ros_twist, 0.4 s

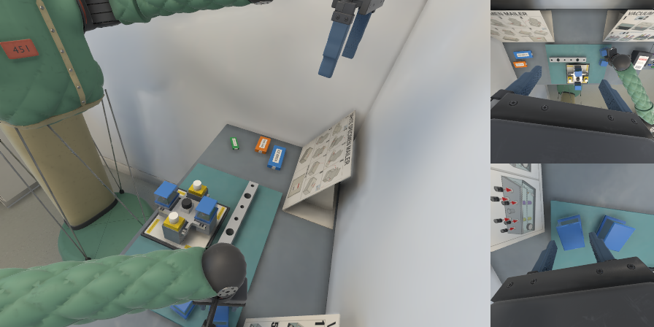R 899 -117 90, 0 0 -100, -83 -56 0, 62. L 911 158 610, 0 0 -100, 0 -100 0, 110. Base. Camera 1001 -279 740, -35 64 -68, 82 56 11

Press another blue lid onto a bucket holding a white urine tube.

right_twist: {linear: {x: 0.002, y: 0.005, z: -0.040}, angular: {x: 0.01, y: 0.00, z: 0.03}}
right_gripper: {position: 0.062}
left_twist: {linear: {x: 0.001, y: 0.000, z: -0.001}, angular: {x: 0.00, y: 0.00, z: 0.00}}
left_gripper: {position: 0.110}
cmd_vel: {linear: {x: 0.000, y: 0.000}, angular: {z: 0.000}}
